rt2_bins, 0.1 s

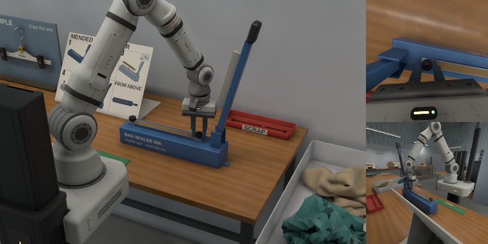R 463 -212 901, -1 1 -100, -26 97 1, 26. Base. Camera -928 -828 1803, 78 38 -49, 43 -90 -1

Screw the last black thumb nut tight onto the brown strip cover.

0 128 128 128 128 128 83 215 128 128 128
